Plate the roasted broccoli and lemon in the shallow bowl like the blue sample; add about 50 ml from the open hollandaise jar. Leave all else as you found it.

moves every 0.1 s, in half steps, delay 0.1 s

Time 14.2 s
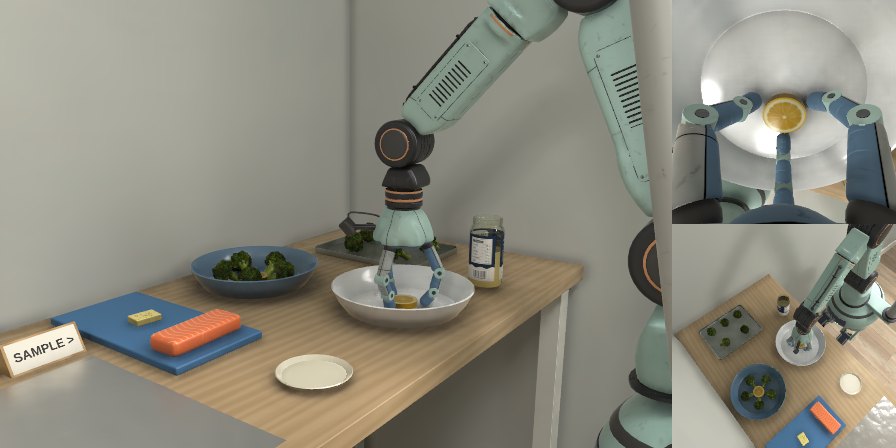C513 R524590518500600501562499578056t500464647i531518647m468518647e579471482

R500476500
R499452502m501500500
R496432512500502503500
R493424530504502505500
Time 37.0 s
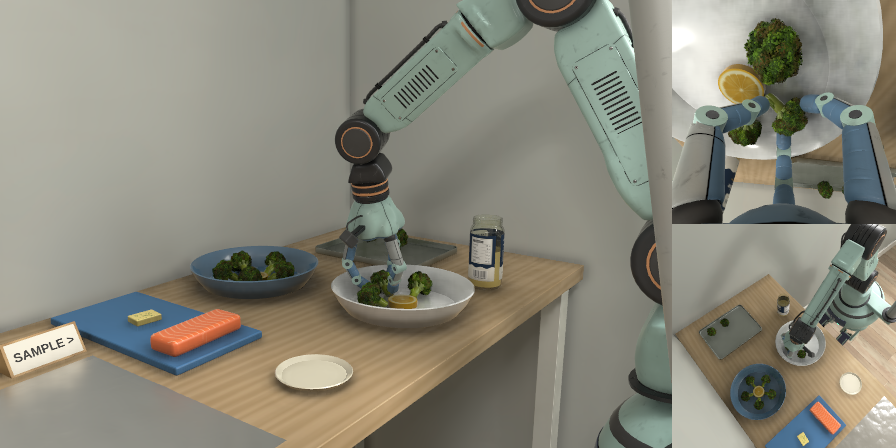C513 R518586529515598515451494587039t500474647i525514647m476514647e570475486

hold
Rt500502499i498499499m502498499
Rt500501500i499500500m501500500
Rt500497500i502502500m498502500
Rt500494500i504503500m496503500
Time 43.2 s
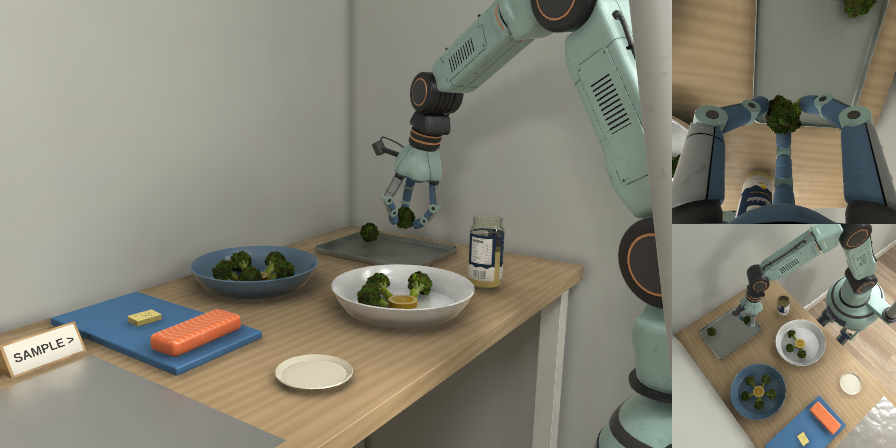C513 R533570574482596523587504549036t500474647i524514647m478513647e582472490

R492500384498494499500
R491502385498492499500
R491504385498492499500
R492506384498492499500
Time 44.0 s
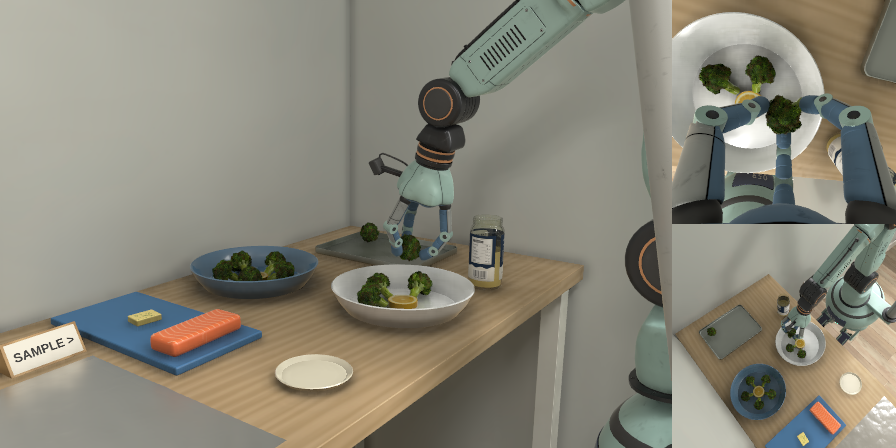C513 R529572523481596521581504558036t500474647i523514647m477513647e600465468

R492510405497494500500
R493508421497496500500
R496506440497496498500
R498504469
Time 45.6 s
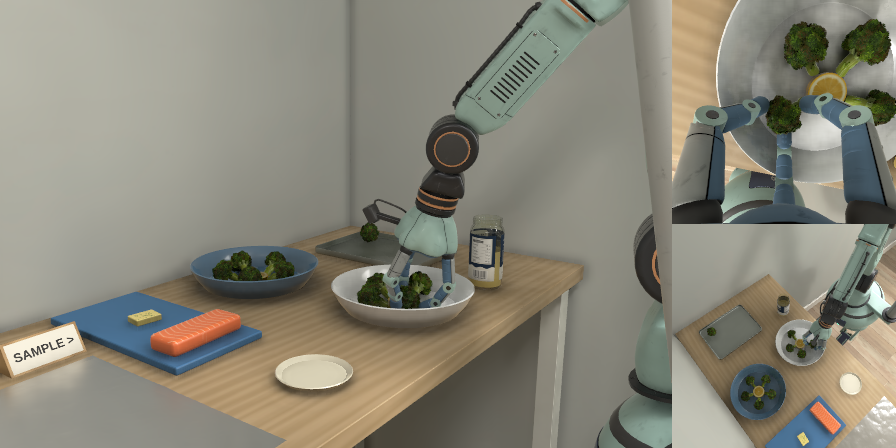C513 R525586504479596516575505566036t500474647i524513646m478513647e595466472

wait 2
Rt500502499i498499499m502499499
Rt500499500i499500500m501500500
Rt500498500i502501500m498501500
Rt500496500i504502500m496502500
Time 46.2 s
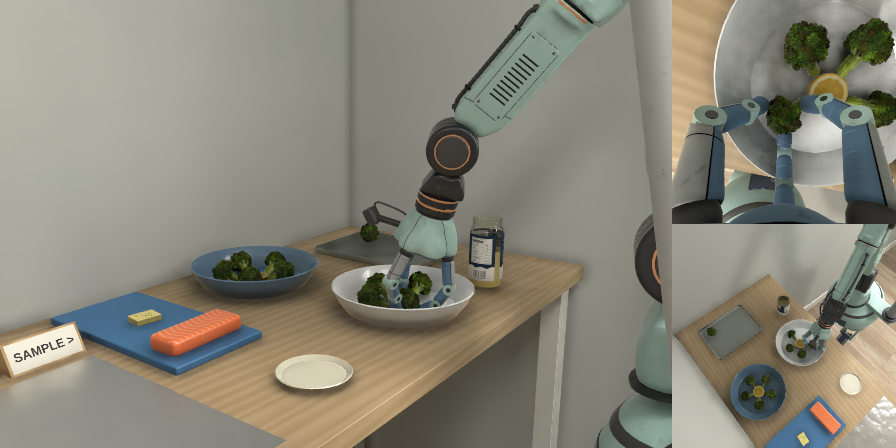C513 R525587504479596516575505566039t500473647i525514647m477514647e596466472

Rt500494500i505503500m494503500
Ri502502500m496502500
Rt500498500
hold
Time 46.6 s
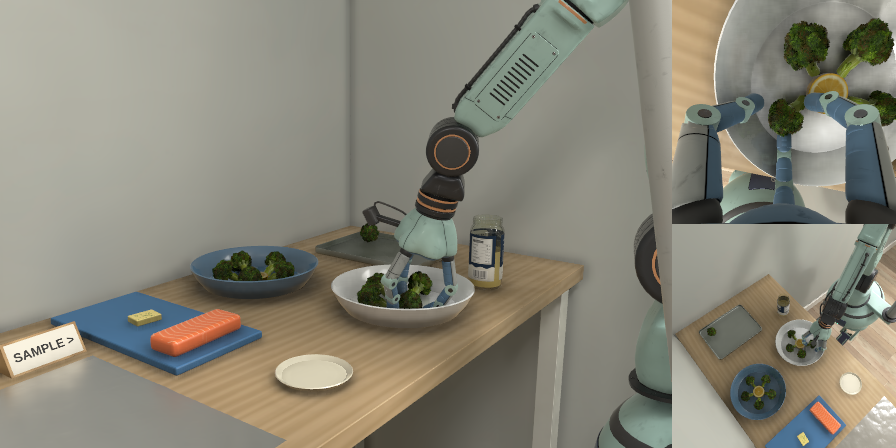C513 R525587504479596516575505566049t500467647i528516647m472516647e596466472

R501486498
R507462493
R512440501
R513426519500504500500
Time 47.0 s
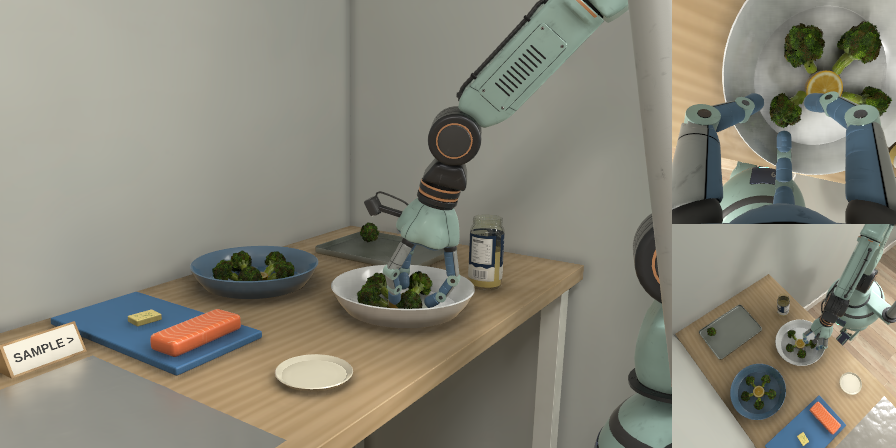C513 R527579504479596517575505566049t500468647i528516647m472516647e603465469

R507438552500508500500
R496466591502512501500
R489490618502516501500
R488498627502518501500
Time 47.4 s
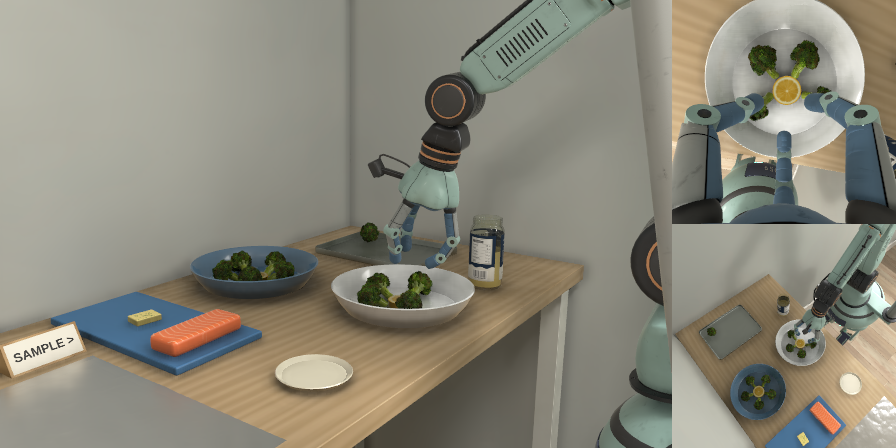C513 R527570521479596518580506559049t500468647i528516647m472516647e600465468

R487498624502516501500
R489498625503516502500
R488502627503516502500
R487504624502516501500
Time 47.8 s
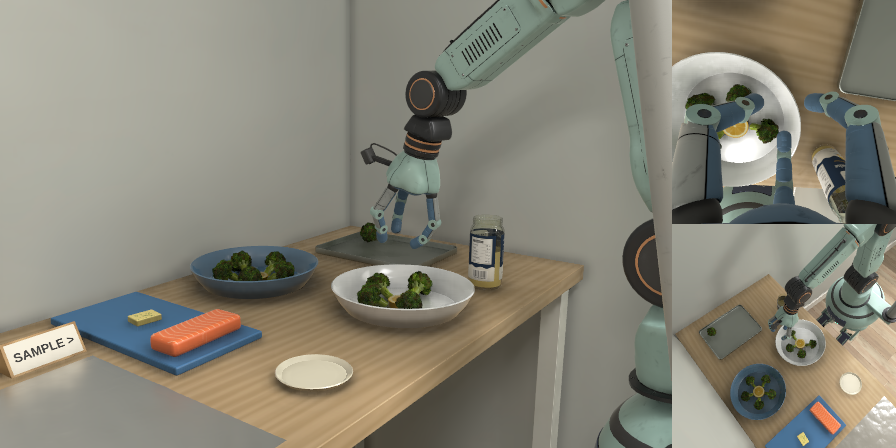C513 R525569548480596521587507549049t500468647i528516647m472516647e587468479

R487506624503518500500
R487508624503518500500
R487508624501516498500
R487510624501516498500
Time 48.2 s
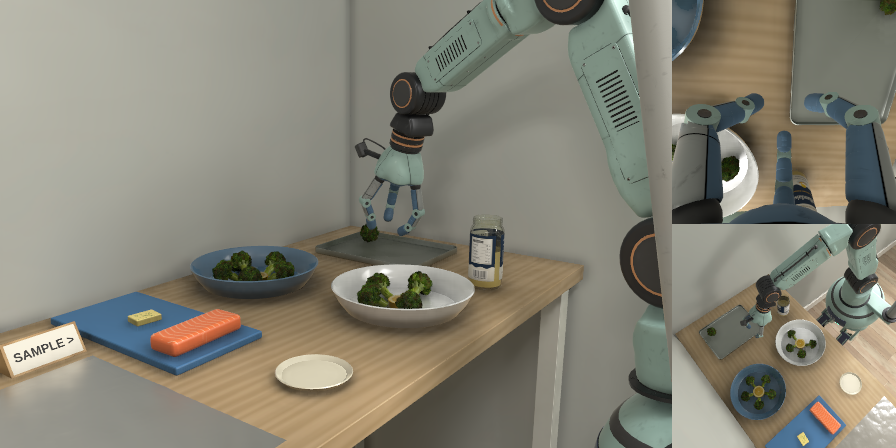C513 R523570575484596523592506538049t500468647i528516647m472516647e577476496

R487512624503516500500
R486512623503516500500
R486514618501516498500
R488514609501516498500
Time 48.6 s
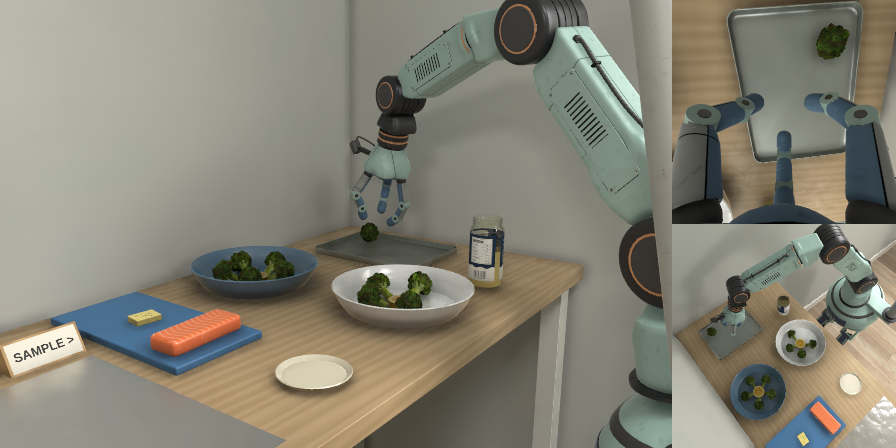C513 R521572602488596524596505527049t500468647i528516647m472516647e569490514

R489512598501514498500
R491510577500510500500
R494506550502506501500
R498502520
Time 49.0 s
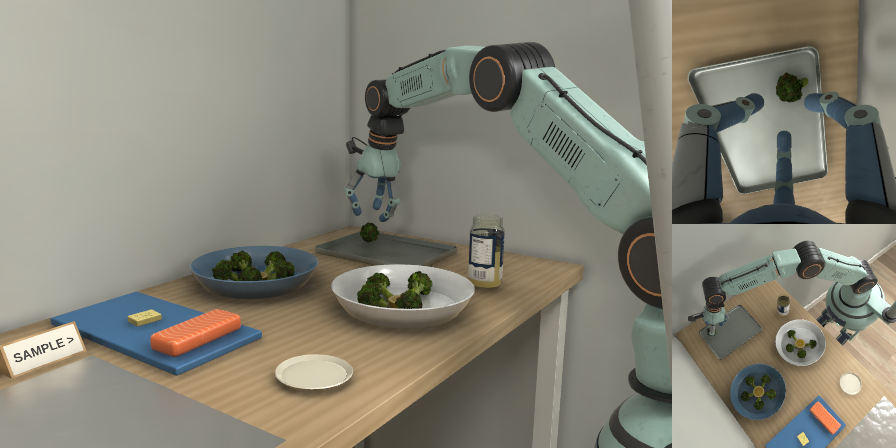C513 R519574619490596525598505519049t500468647i528516647m472516647e566506528

hold
hold
hold
R497522505500510500500t500496500i503502500m497502500
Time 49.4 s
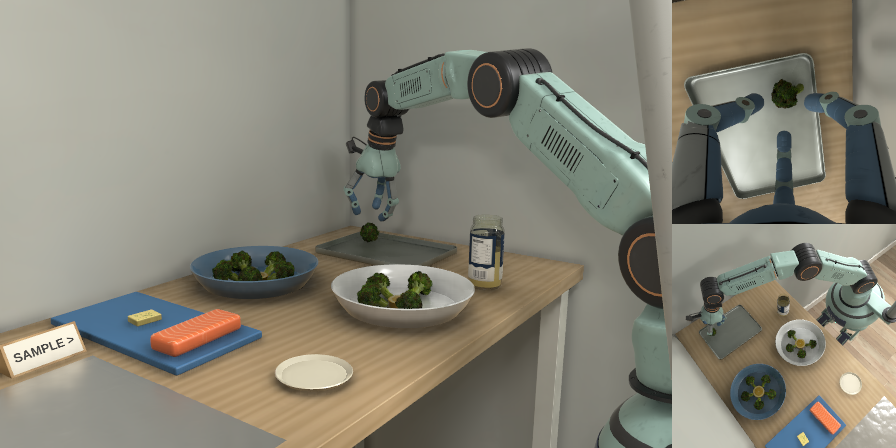C513 R519574620490596525598505519049t500468647i528516647m472516647e566506528

R495542511501518498500
R493550513501514498500t500497500
R495546511500510500500i501500500
R499538509m499500500
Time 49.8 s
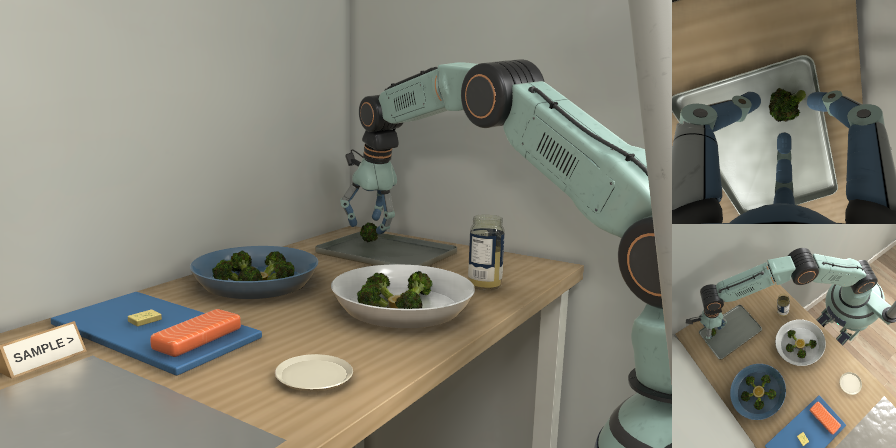C513 R518583622494596526600504508055t500464647i531518647m469518647e563512531

R499528509
R499514504
hold
hold
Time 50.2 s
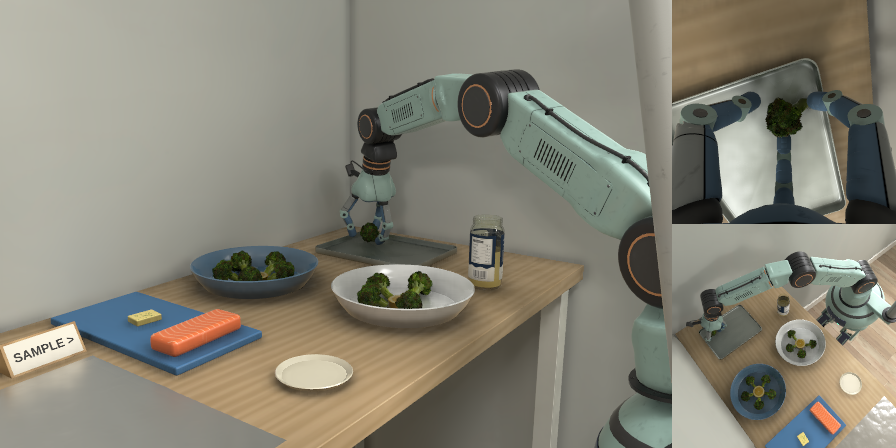C513 R518587623494596526600505507056t500464647i531518647m469518647e563514532

R500500500t500506500i495497500m505497500
Rt500512500i490494500m511494500
Rt500512500i490494500m511494500
Rt500512500i489494500m511494500
Rt500501499i498499499m502499499
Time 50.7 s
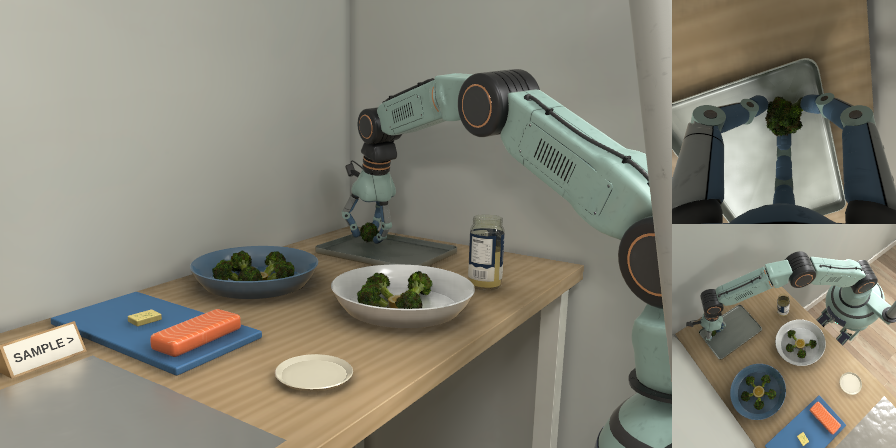C513 R518587623494596527600505507038t500474647i524514647m477514648e563514532

Rt500503498i496497497m505497497
R500500500
R502480494
R504458488
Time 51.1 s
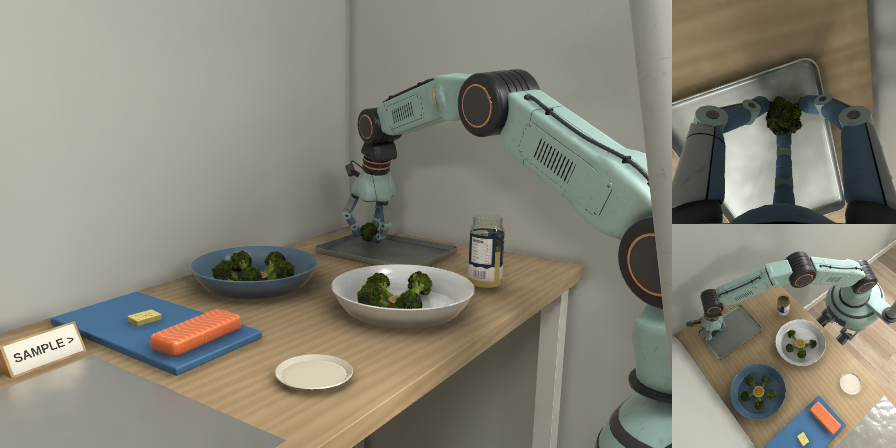C513 R518587623494596526600504507037t500474647i524513646m477513647e563513531

R504438478500496500500
R502432462498490499500
R500444431500474497500
R498464403501458496500
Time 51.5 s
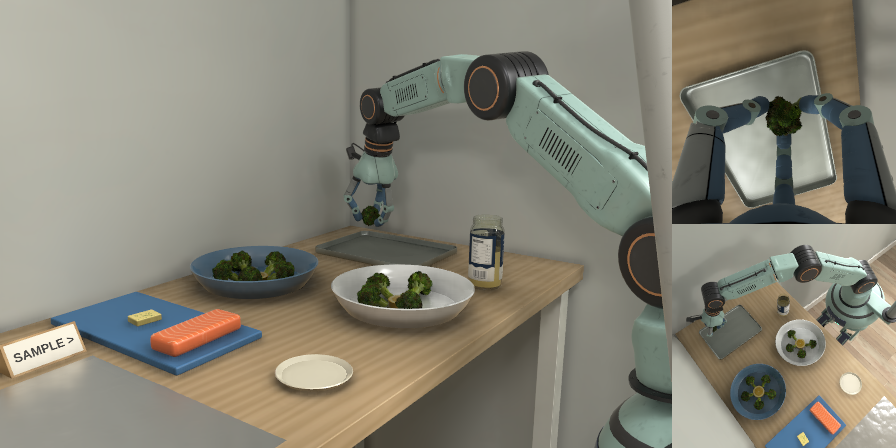C513 R519574616492596526599504514037t500474647i524513646m477513647e566500523

R497480387502448494500
R496490382502444494500
R499494381502442494500
R504496385501444496500
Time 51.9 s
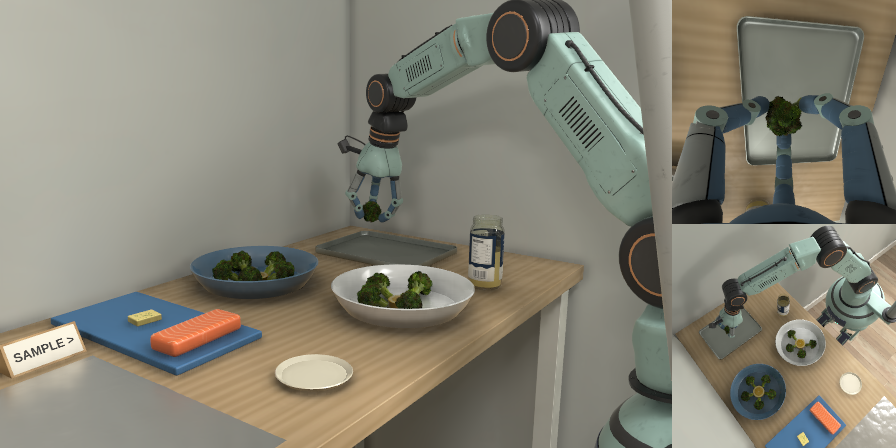C513 R517570591487596524586499551037t500474647i524513646m477513647e571483505

R511498385499442494500
R518500385499440494500
R524502387496442495500
R532504390494442495500
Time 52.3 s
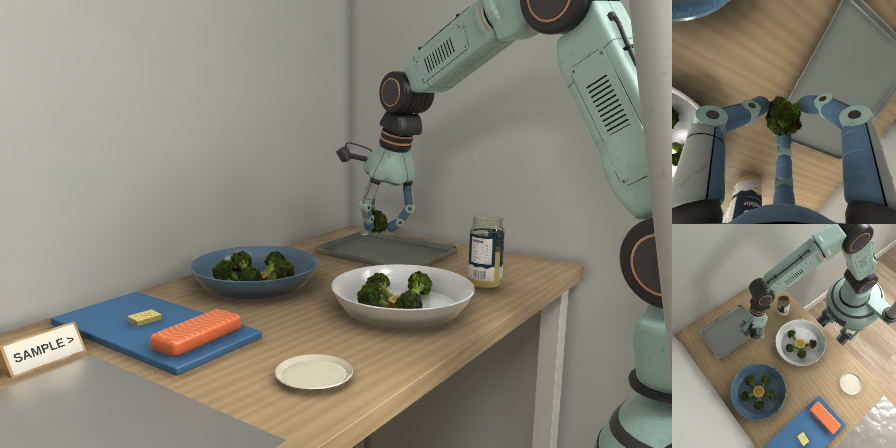C513 R520570566481597518555496583037t500474647i524513646m477513647e579473490

R538506392494440498500i496499499
R545506392494440498500
R549508395493440500500
R551510399490442500500
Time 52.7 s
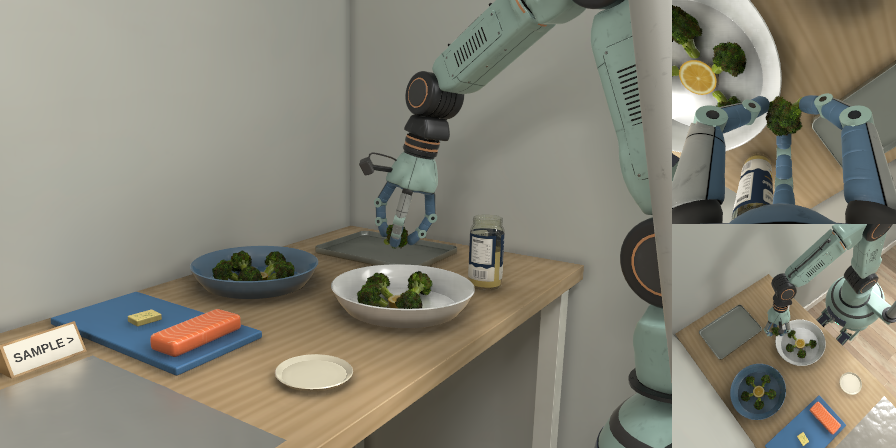C513 R528572541478597505514498599037t500474647i523514646m477513647e589467478

R551510409492448501500
R546508419492452504500
R539506432492460504500
R530506448493470503500
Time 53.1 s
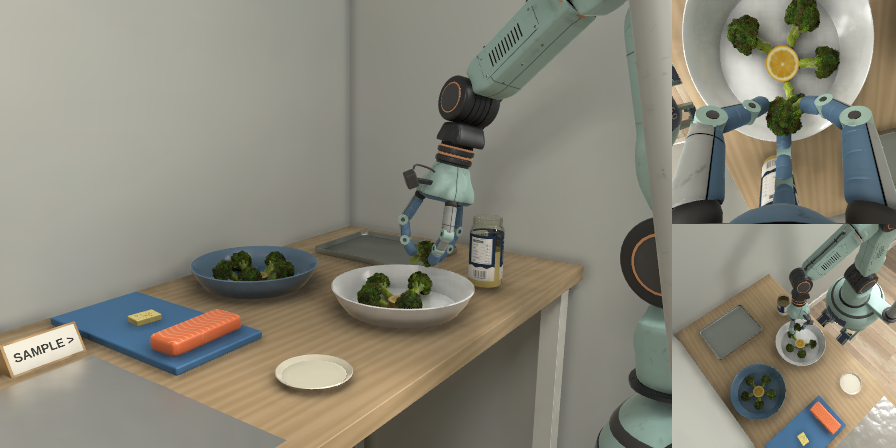C513 R539574519476597490472503596037t500474647i523514646m477513647e597465468

R514504473496484502500
R504502491497494500500
hold
R499498502498500499500
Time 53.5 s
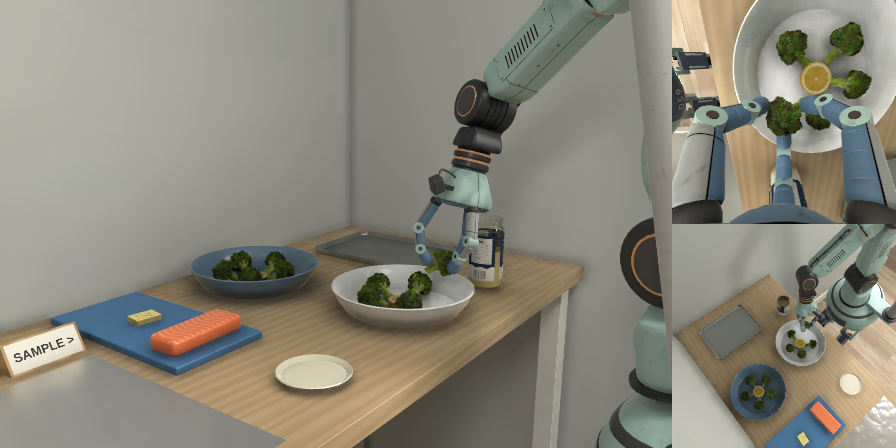C513 R541575515476596487465504594037t500474647i523514646m477513647e598465467

hold
hold
R496520495
R493540490
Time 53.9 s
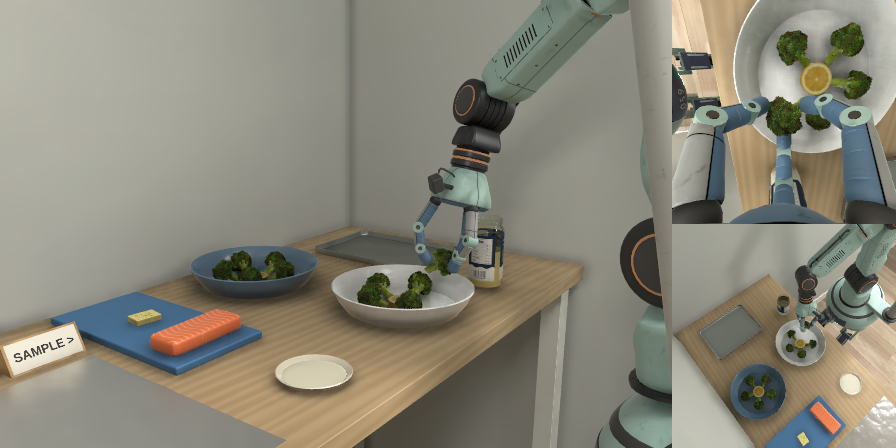C513 R541575515477596486465505594037t500474647i523514646m477513647e597465468

R493544490501500498500
R493540493
R493534493
R496524495
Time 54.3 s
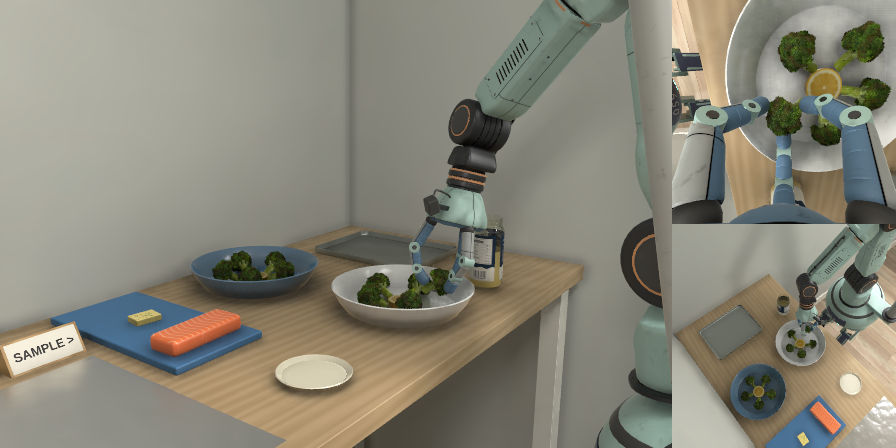C513 R539584513477596486465505593037t500474647i523514646m477513647e593466473

R497512498
hold
R500500500
Ri497497499m505499498
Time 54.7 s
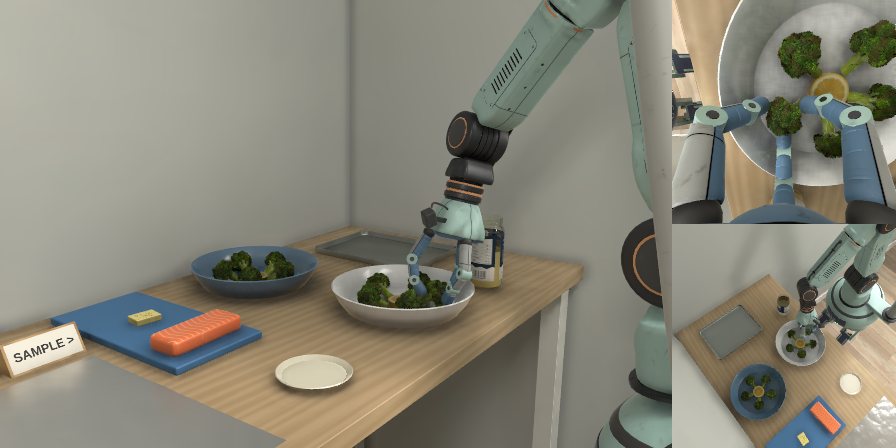C513 R539587513477596487465505593037t500474647i523514646m477513647e592466474

Rt500502499i497498499m504499499
Rt500501500i499499500m501499500
Rt500499500i501501500m499500500
Rt500497500i502502500m497501500
